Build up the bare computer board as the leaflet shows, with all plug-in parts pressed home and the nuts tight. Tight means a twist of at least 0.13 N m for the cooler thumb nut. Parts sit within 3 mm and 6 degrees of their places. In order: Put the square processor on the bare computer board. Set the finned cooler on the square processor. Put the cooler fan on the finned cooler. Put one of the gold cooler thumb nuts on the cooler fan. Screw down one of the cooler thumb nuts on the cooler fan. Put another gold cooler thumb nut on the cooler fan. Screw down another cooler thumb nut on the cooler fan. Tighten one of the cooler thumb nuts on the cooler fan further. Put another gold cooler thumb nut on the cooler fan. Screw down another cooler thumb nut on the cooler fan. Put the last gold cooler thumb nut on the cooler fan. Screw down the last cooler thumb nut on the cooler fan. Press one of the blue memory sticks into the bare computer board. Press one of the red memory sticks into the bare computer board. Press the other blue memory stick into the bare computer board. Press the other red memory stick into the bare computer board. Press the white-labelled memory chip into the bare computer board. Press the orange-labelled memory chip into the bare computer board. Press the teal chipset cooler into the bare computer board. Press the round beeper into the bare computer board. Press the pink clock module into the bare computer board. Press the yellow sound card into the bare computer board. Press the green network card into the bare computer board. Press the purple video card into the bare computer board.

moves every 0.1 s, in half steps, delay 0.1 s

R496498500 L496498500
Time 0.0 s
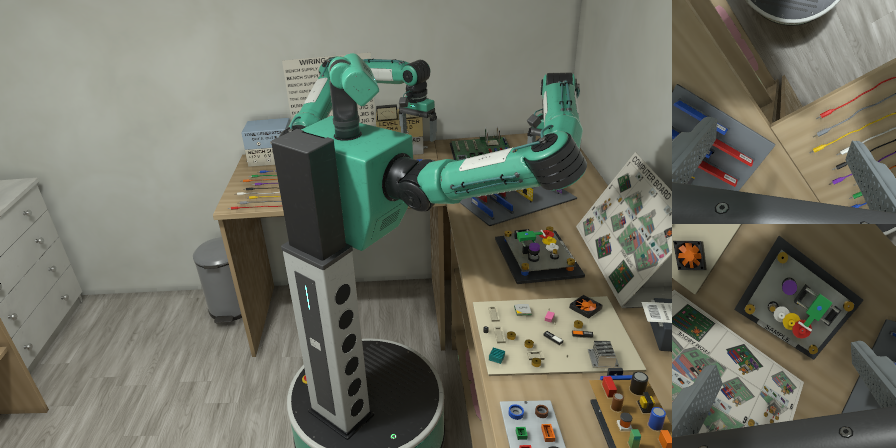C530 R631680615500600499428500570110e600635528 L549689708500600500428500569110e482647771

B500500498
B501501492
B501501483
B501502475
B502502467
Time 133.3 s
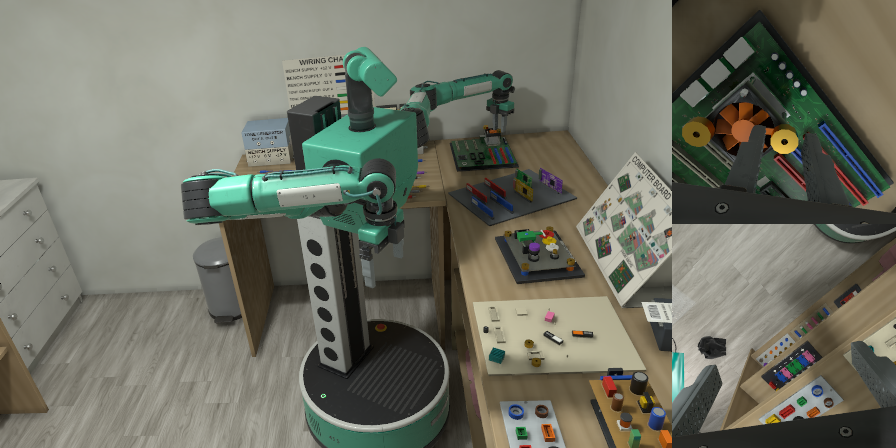C530 R507680507499600500557500582110e416635522 L649745832501600499576499435031e564687794

L498498500500382500500
L498498498500380500500e500510498
L498498500500380500500
L498498500500382500500
L498496500500382500500
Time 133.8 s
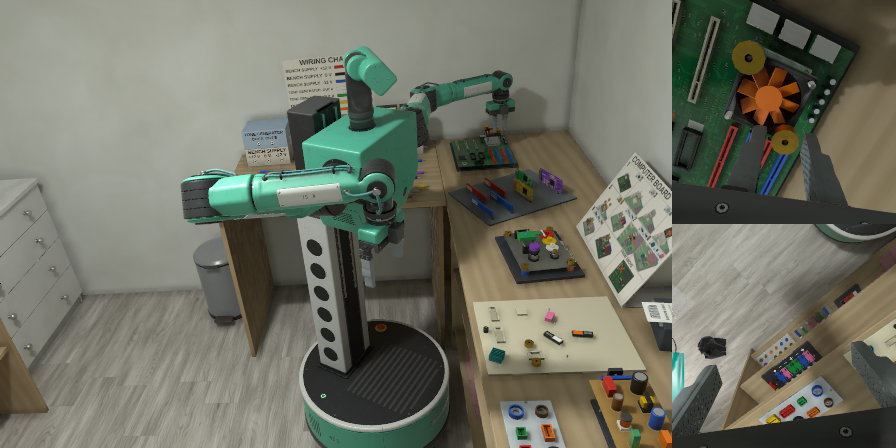C530 R507680507499600500557500582110e416634522 L649745832500600499592500540030e564688793

L498496500500380500500
L498498500500380500500e500512498
L498498500500382500500
L498498500500382498500
L498496500500382500500
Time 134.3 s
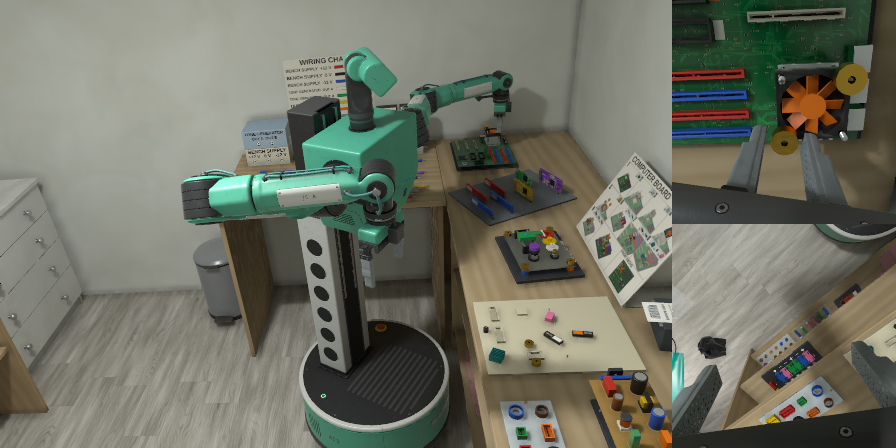C530 R507680507499600500557500582110e416635522 L649745832501600500505500600030e564690793

L496496499500380500500
L498498500500380500500e501514496
L498498500500382500500
L498498498500382498500
L498498500500382498500
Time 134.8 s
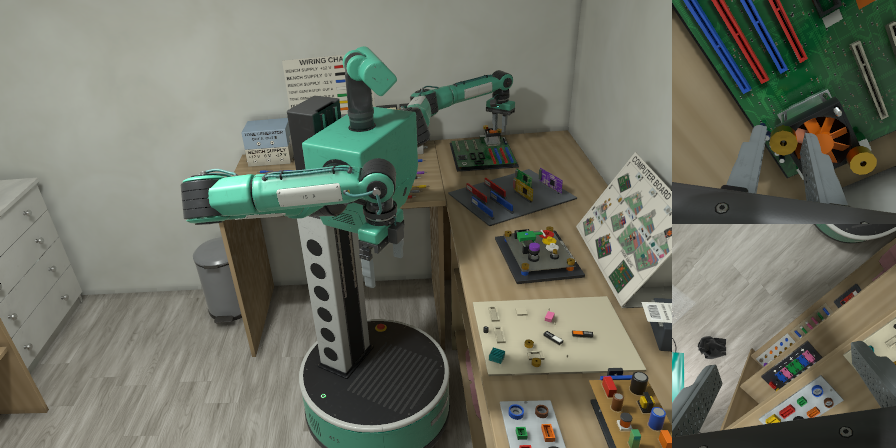C530 R507680507499600500557501582110e416634522 L649745832500600500413500549030e565692793

L498496500498380500500
L498496500498380500500e504508499
L498498500500382500500
L498498500500382500500e501516496
L498496500500382500500
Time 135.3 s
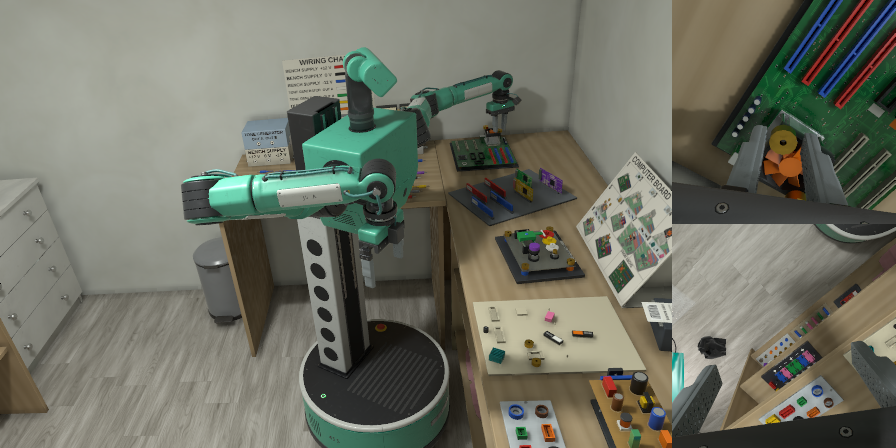C530 R507680507499600500557500582110e416635522 L649745832500600499417500444030e565694792

L498498500500380500500
L498498500502380500500
L498496500500390500500
L496496499500432500500e502510498
L496498499500474500500
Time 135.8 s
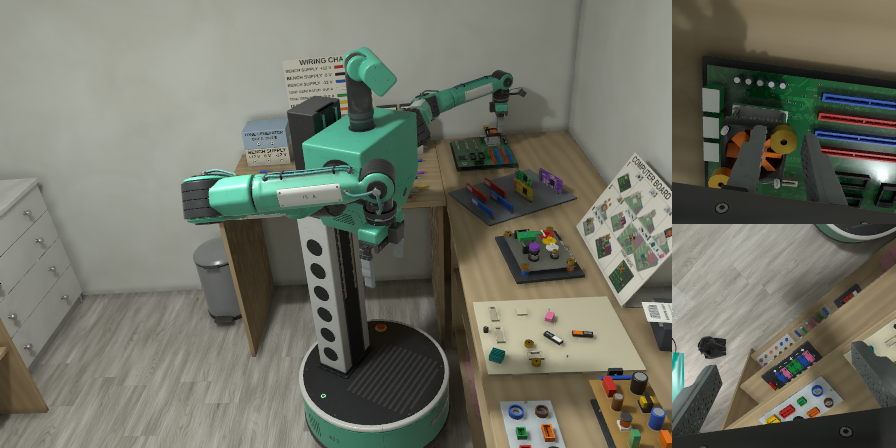C530 R507680507499600500557500582110e416635522 L649745832500600499499499400030e566697792

hold
hold
L498498500500548498488
L498498500500596498500
L498498500500612500500
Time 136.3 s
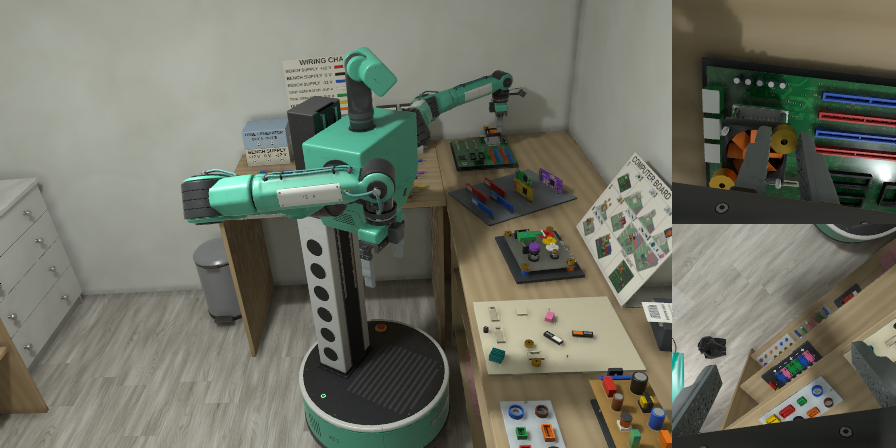C530 R507680507499600500557500582110e416635522 L649745832501600499467499406021e565696792

L498498500502614500500e500492502
L498498498500614500495
L498498498500614500500
L498498498500614500500
L496498497500606500500e500496502
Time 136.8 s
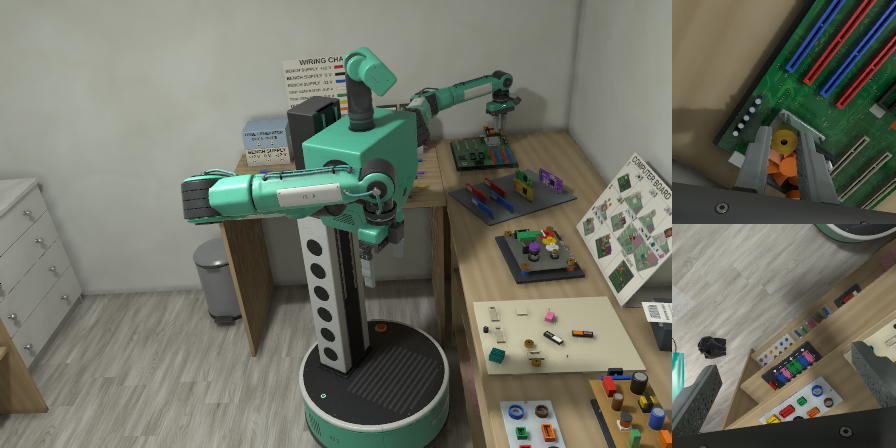C530 R507680507499600500557501582110e416635522 L649745832501600500404500472021e565694793

L496498497500566500500
L496496497500524500500
hold
hold
L496496497500546502500
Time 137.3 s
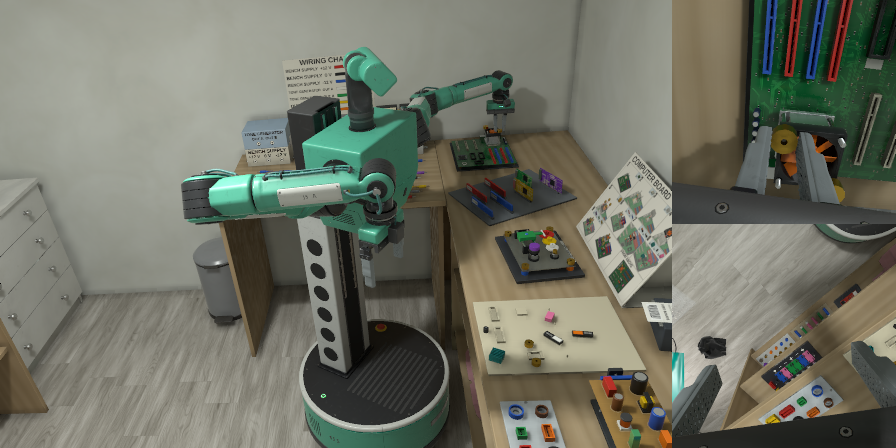C530 R507680507499600500557501582110e416635522 L649745832501600500401501512021e565693793

L496498497500594502500
L496498497500612500500
L496498497500612500500e500496502
L496498497500612502500
L496498497500614502500
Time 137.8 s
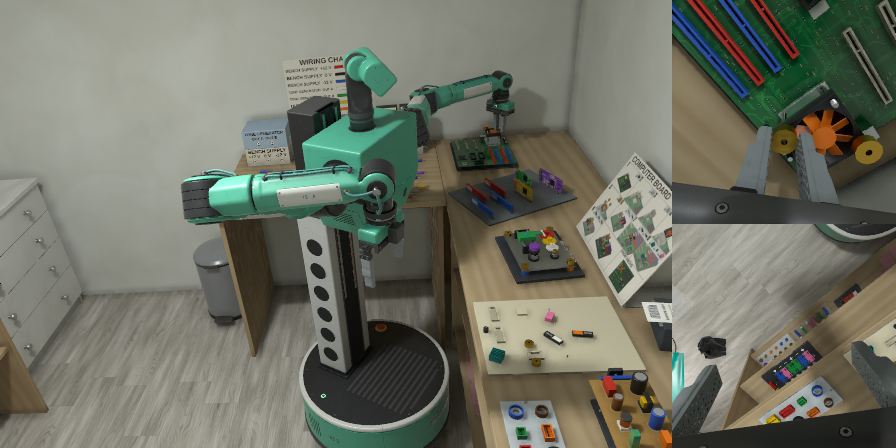C530 R507680507499600500557500582110e416635522 L649745832501600500454501589021e564691793

L496498497500614502500e502494500
L496498499500614500500
L496498499500614500500
L496498499500614500500
L496498499500614500500e502498500
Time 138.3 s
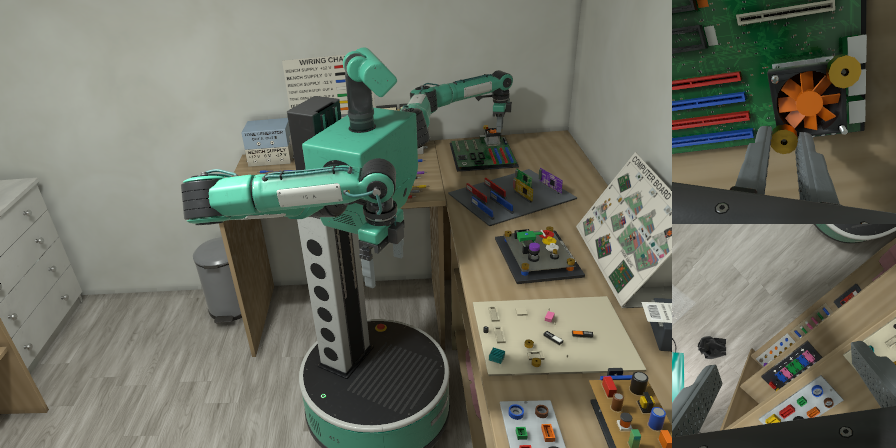C530 R507680507499600500557500582110e416635522 L649745832501600499546500589021e565689793

L496498499500614500500
L496498499500614500500
L496496499502606500500
L496496497500568500500
hold
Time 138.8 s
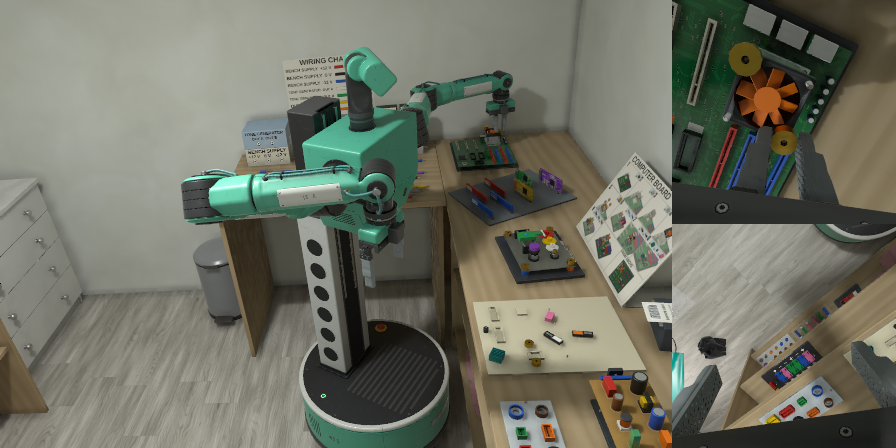C530 R507680507499600500557501582110e416635522 L649745832500600499600500507021e565687794

hold
hold
L496496499500538500500e502504500
L496496499500568500500
L496496499500552500500
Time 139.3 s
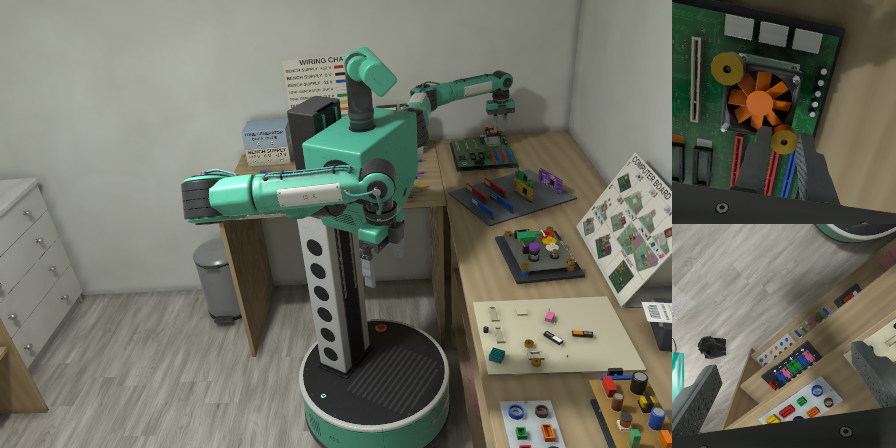C530 R507680507499600500557501582110e416635522 L649745832500600499599500488022e565688794

hold
L496498499500504500500
hold
L496498499500502500510
hold
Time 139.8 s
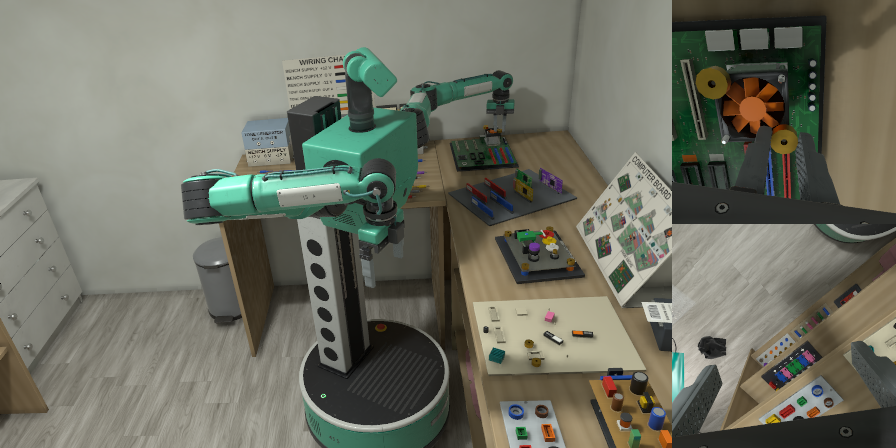C530 R507680507499600500557500582110e416635522 L649745832500600499596500472032e565687794

L498494500500496498500
L495480503500476498500
L493466507500452500500
L490468508500434500500
L490478508502422500500e496506499
